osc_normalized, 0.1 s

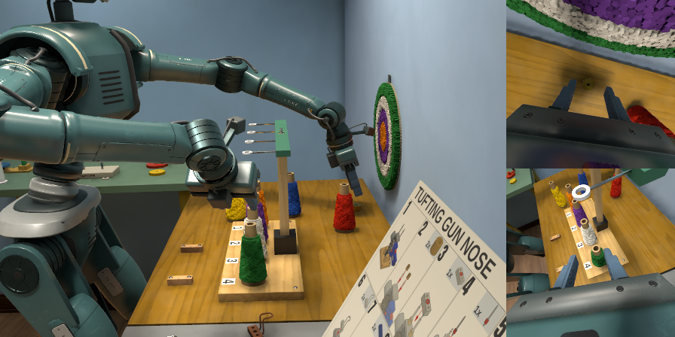R 385 -225 193, 15 73 -67, 98 -20 0, 48. L 661 252 64, 30 1 -95, 4 -100 0, 52. Base. Camera 469 -1127 494, -6 97 -26, 100 5 -5

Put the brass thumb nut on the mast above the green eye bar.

[0.000, 0.000, 0.000, 0.000, 0.000, 0.000, 0.12, 0.000, -0.001, -0.032, 0.000, 0.000, 0.000, 0.23, 0.000, 0.000, 0.000]
